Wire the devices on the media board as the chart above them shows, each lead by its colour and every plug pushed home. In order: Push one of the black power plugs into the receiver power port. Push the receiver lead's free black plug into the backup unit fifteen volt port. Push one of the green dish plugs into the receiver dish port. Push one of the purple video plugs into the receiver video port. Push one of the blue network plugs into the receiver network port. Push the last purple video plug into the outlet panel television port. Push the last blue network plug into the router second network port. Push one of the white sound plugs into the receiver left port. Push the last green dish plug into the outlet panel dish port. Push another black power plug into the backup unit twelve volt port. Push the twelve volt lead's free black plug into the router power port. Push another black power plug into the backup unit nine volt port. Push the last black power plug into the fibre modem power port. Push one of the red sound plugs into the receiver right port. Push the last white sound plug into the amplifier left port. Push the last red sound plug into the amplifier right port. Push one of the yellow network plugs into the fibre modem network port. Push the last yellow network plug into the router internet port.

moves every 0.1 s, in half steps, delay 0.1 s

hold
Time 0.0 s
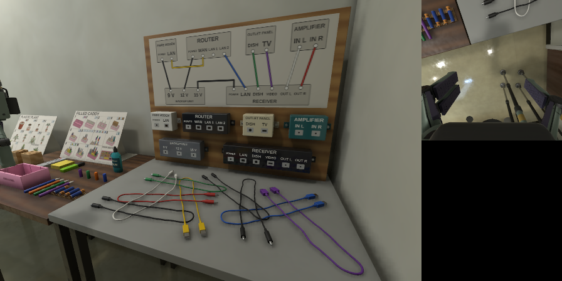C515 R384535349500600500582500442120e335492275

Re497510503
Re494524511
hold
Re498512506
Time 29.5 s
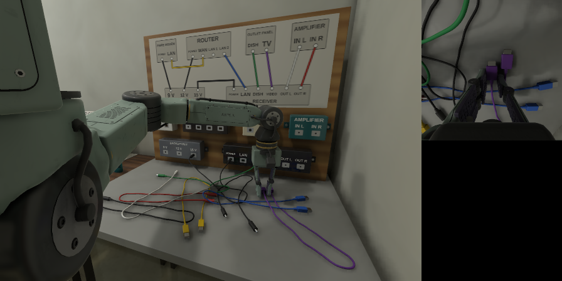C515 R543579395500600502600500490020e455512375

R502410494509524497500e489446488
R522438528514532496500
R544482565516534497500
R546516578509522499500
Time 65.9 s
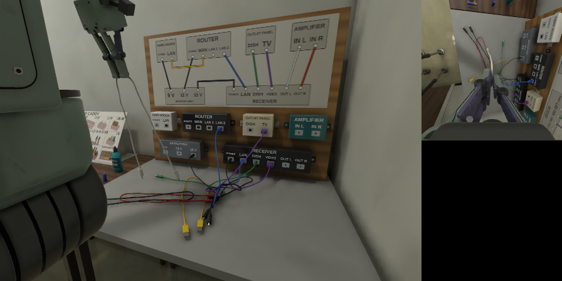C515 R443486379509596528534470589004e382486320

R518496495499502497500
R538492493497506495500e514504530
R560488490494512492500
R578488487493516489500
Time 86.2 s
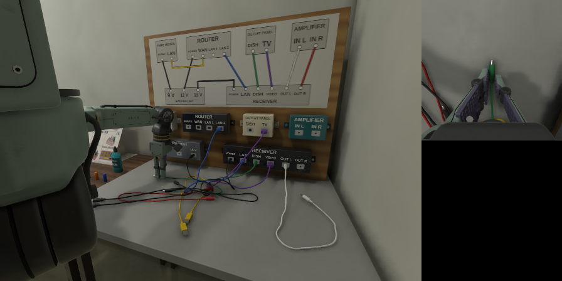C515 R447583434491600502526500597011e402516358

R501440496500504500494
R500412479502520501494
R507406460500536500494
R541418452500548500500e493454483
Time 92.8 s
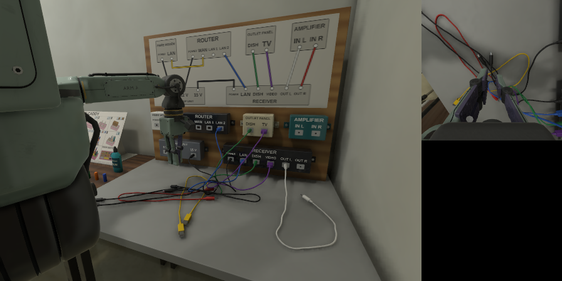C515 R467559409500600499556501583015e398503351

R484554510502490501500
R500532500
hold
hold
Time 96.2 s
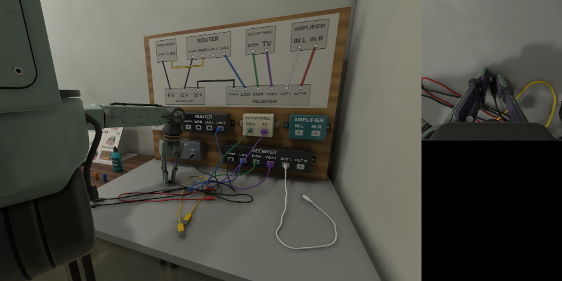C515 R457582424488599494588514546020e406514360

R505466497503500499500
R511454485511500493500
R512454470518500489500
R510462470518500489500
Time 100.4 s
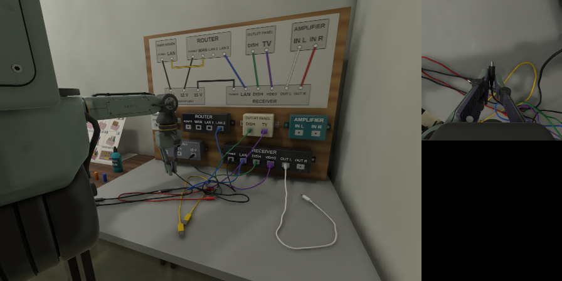C515 R461569419502600498587499550011e398512354

R473470558513586504500e507496504
R470494574515588501500e508510509
R473506584515586499500
R491520587513560500500
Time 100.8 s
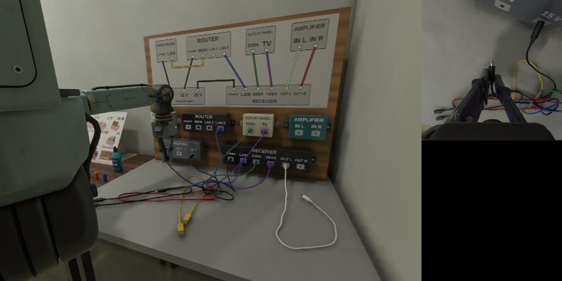C515 R455563432502600507599499488010e400510355

R510530587508532501500
R520526574504514499500
R519512552e549504531
R510500526504500501500
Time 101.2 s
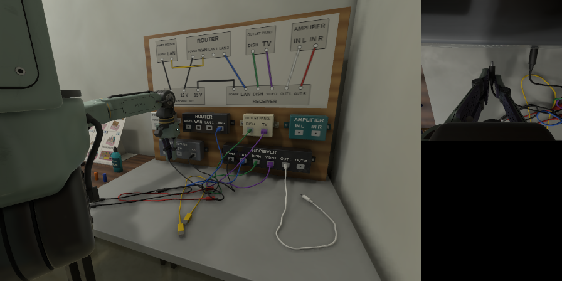C515 R456568449505599510594499466010e410516363

R506498508
hold
hold
hold
R501502504
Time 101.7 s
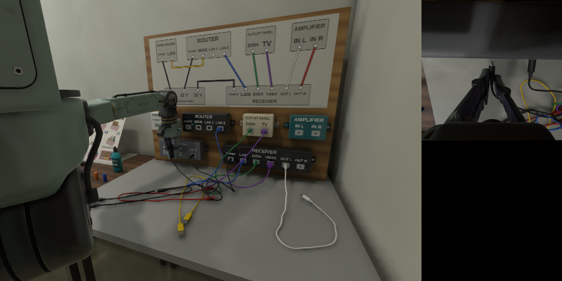C515 R457568451504599511594500466010e413515365

R503502509
R505500512
R503500511
R503500509503500499500
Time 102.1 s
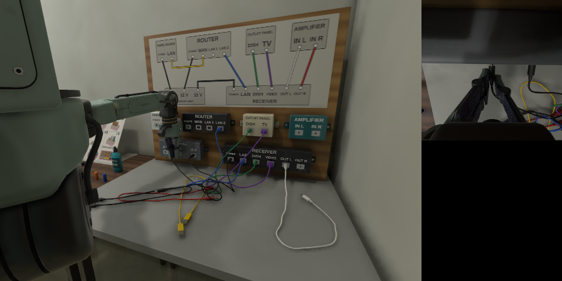C515 R458568453504599511594500466010e415516366

R505500510508500496500
R505500512509500497500
R506500514509500497500
R507498517508498496500
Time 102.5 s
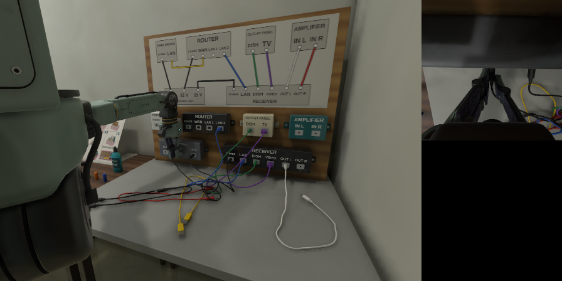C515 R458568454505599514594500466010e414516365

R508498520
hold
R507498517507500498500
hold
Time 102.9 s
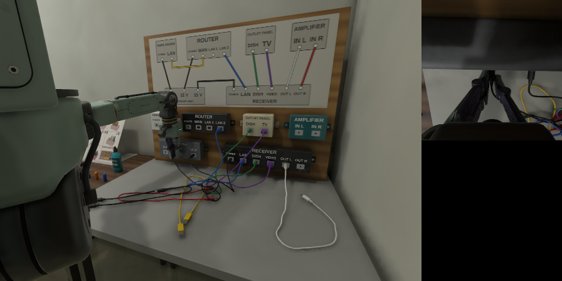C515 R458568455506599514594499466010e415517366

hold
R506498514
R508498515
R507498517
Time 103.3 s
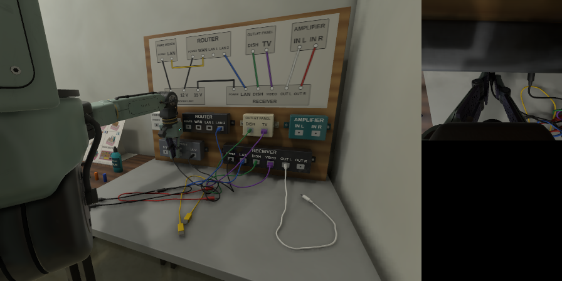C515 R459568455506599515594500466010e415517366

R507498517507500498500
hold
hold
R504500508503500499500
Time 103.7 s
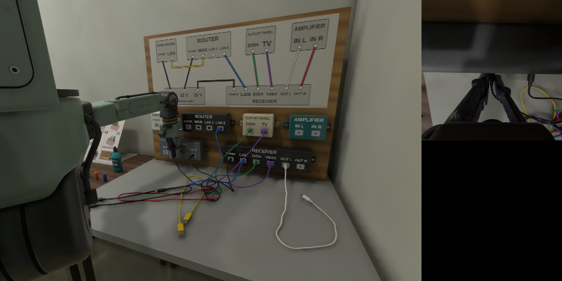C515 R459568455506599515594500466010e415517366

R500500500500500500510
hold
R500502500
hold
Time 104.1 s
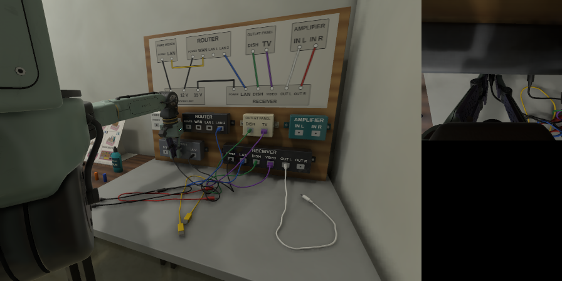C515 R459568456506599515594500466018e415517366

R497498495
R492482479
R484464457498494499500e460474474
R481456435498470499500e450464467
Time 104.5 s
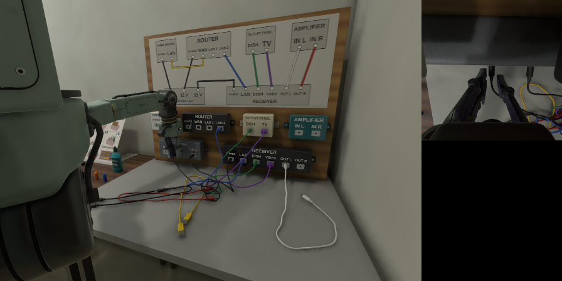C515 R458566452506599515594500466020e413516365

R485462424496442501500e450464461
R492480428494424500500e466470470
R499494439494416500500e481478481
R503502446494412500500e491482489
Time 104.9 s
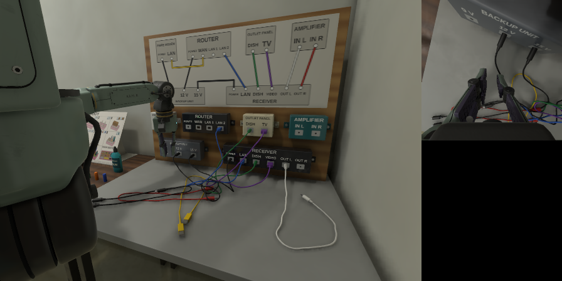C515 R455559437499599514599499511020e403509357

R506504449492412498497e496482492
R504504449495412496500e492488491
R504506449495412496500e491488489
R505506451495414496500e491488489
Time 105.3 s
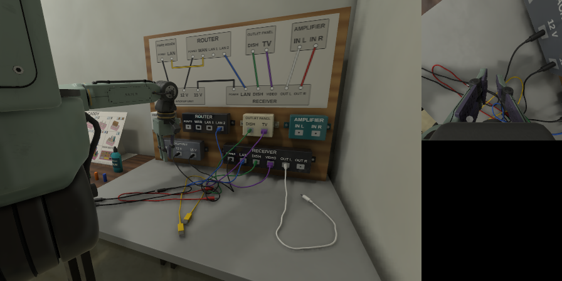C515 R456560426494599508572499570017e400505354

R503504451495412496500e489488488
R504504449497412495500e483488482
R506508449497412495500e481490479
R505516451497414495500e480494479
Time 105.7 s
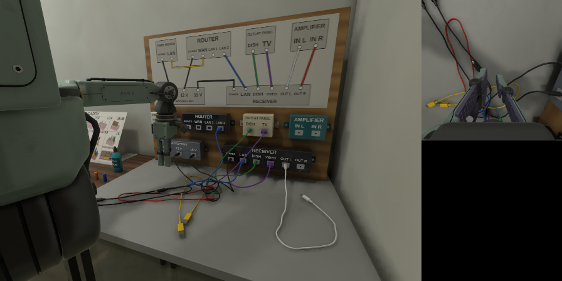C515 R457562415494600501514500599017e398503351

R504524455499420496500e480494479
R501538471499448497500
R501546485499476497500
R501532498
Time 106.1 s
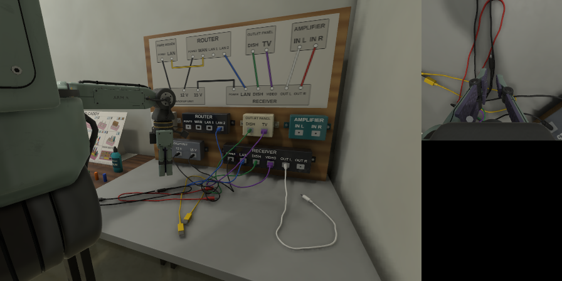C515 R458568407497600498466501594017e394502347

R500512500500500500500
hold
hold
R496520499
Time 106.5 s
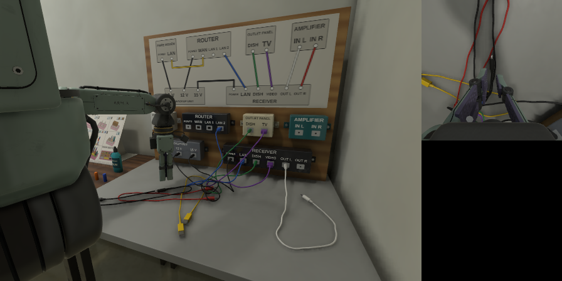C515 R458571407497600498465501594017e393504347

R494540498502498501500
R494544498
R496538499
R498534499
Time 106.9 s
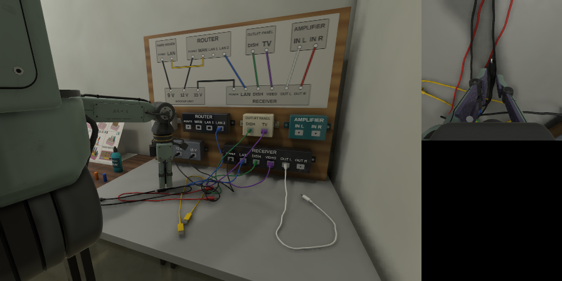C515 R457579406497600499465500593017e392508347

R500528500e501506503
R500516500
hold
hold
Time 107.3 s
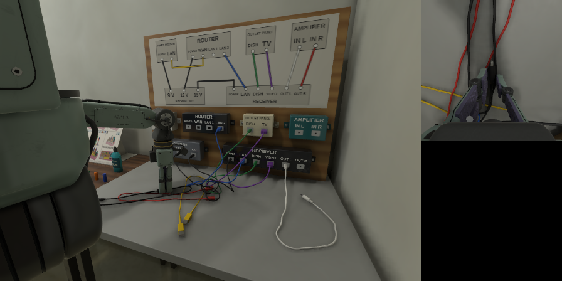C515 R457583406497600499465500594017e392509347

R500504500
R500502500500500500491
hold
hold
hold
